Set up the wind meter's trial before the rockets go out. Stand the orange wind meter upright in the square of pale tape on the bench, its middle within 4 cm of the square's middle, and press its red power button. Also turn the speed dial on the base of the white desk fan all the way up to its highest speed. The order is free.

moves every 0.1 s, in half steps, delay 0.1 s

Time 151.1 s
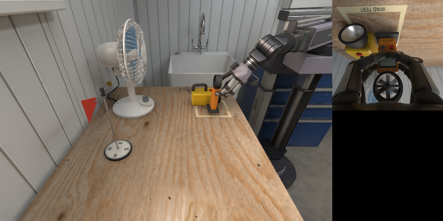C533 R556589416437577504494500400000t518489641i518504638m482531646r482469646e615541427

R500512500499500492500t500498500i500504501m500479494r500521494
R501508498499500494500t500512495i500484492m500467487r500533488
R500504500t500517493i500477488m500462484r500538485
Ri500483492r500538485
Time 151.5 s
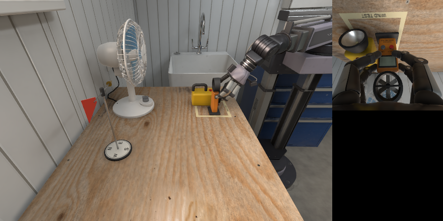C533 R556591416442582503494500400014t518483643i518513642m482531646r482469646e612541427

Rt500504499i500494498m500463485
Rt500497502i500504503m500470490r500530490
Rt500495503i500507504m500474492r500527492
Rt500486505i500517507m500486497r500514497
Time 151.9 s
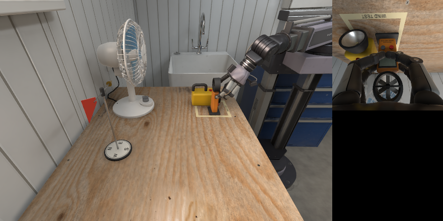C533 R556591416443582503494500400000t518489641i518504638m482531646r482469646e612541427

Rt500476505i500530507m500503500r500498500
Rt500475504i500532506m500510501r500490501
Rm500511501r500489501
hold
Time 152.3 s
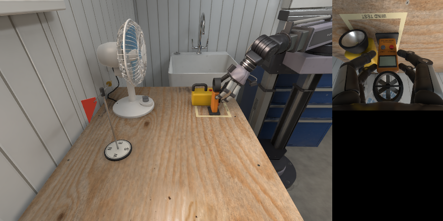C533 R556591416443582503494500400054t518463647i518534647m482536647r482464647e612541427

R506500499m500503500r500497500
R517500498
R532500492
R543500478r500501500
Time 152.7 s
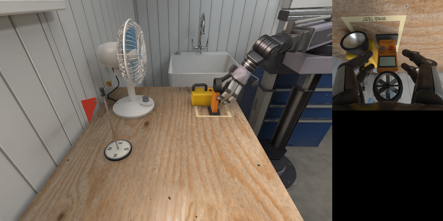C533 R558591415443582503494500400065t518459647i518541647m482541647r482458647e613541427

R543500463
R530500450500502500500
R514500447
R502500456500500500500
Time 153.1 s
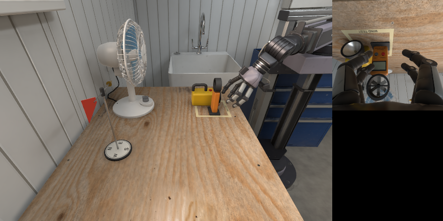C533 R565591407443582504493500400065t518459647i518541647m482541647r482459647e620541421

R501500470
hold
R500500497
hold
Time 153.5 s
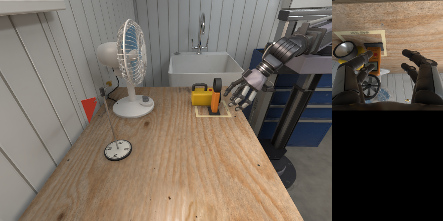C533 R566591402443582504493500400065t518459647i518541647m482541647r482459647e620541415

hold
R500504500
R500516500e500516500
R500532500e500532500
R500546500e497542500
R500552500e497546500
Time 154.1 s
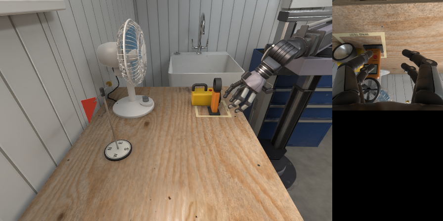C533 R565595402443582504493500400065t518459647i518541647m482541647r482459647e620544415

R500546500e500546500
R500534500e503536500
hold
hold
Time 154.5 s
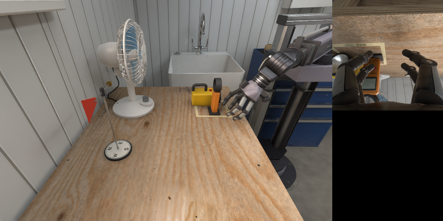C533 R565604402443582504493500400065t518459647i518541647m482541647r482459647e620553415

hold
hold
R497500500
R489500501
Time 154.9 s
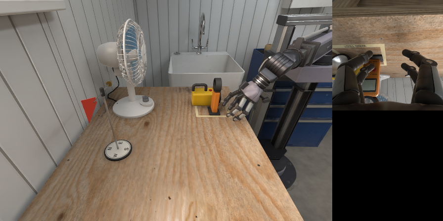C533 R565604402443582504493500400065t518459647i518541647m482541647r482459647e620554415

R482500501500498500500
R482500501
R486500502
R489500501
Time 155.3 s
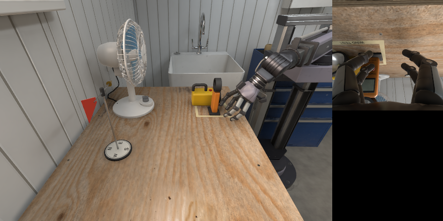C533 R562604402443582503494500400065t518459647i518541647m482541647r482459647e618554415

hold
R511500499
R531500499
R542500498
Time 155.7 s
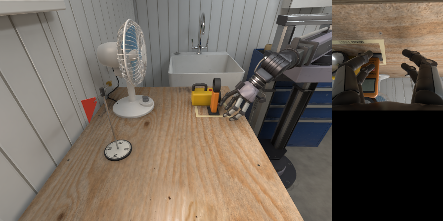C533 R563604402443582503494500400065t518459647i518541647m482541647r482459647e617554415

R541500500
R524500499
hold
hold
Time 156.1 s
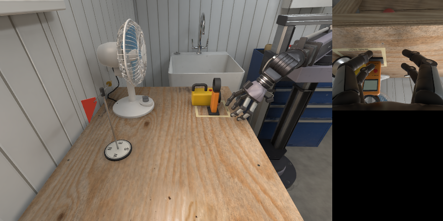C533 R570604402442582503494500400065t518459647i518541647m482541647r482459647e624554416

R500500500
R497500500
R483500499500502500500
R466500498
R462500500500502500500
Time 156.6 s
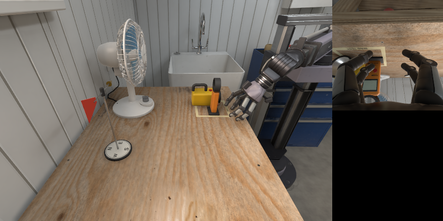C533 R567604402443582504494500400065t518459647i518541647m482541647r482459647e623554416

R469500501
R480500502
R486500502
R489500501
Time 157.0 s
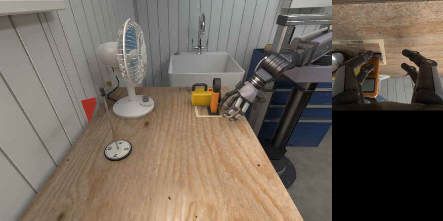C533 R561604402443582504493500400065t518459647i518541647m482541647r482459647e617554415

hold
R511500499
R532500498
R542500498
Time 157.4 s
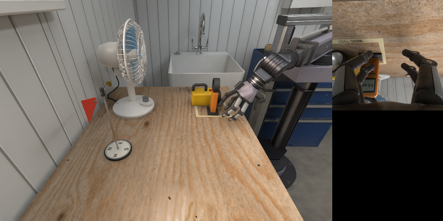C533 R562604402443582504493500400065t518459647i518541647m482541647r482459647e616554415

R540500498
R525500497
hold
hold
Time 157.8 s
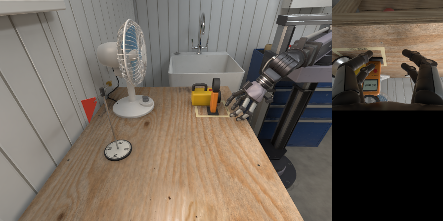C533 R569604401442582504493500400065t518459647i518541647m482541647r482459647e623554415

hold
R489498481500500503500t500501500i500498500m500498500r500502500
R477496458500502503500t500508499i500488499m500488499r500512499
R452494438501502506500t500502500i500498500m500498500r500502500
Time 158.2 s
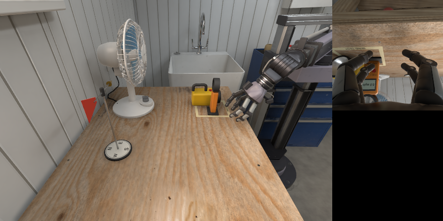C533 R567604399442581504493500400064t518460647i518540647m482540647r482460647e623554414

R430494434501502506500t500507499i500490499m500490499r500510499
R408492445499500507500t500498500i500504500m500503500r500496500
R399494466501500506500
R395494490501498506500
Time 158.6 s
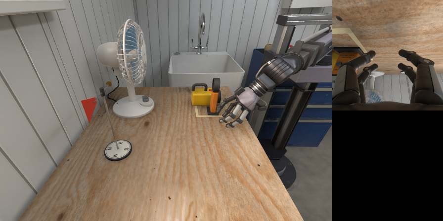C533 R552602387439579505492500400053t518465646i518534647m482534646r482466646e611554401

R391496505
R391496521499496504500
R395496529499494504500
R398496538499492504500
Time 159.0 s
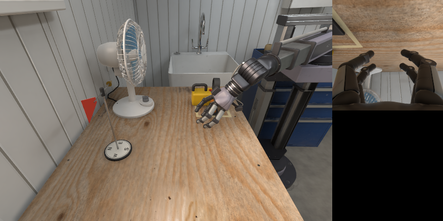C533 R529601389437577504494500400059t518462646i518538647m482537646r482462647e591554400

R398496547500488503500
R404494556501486506500
R410492561501484506500
R413492567501480506500
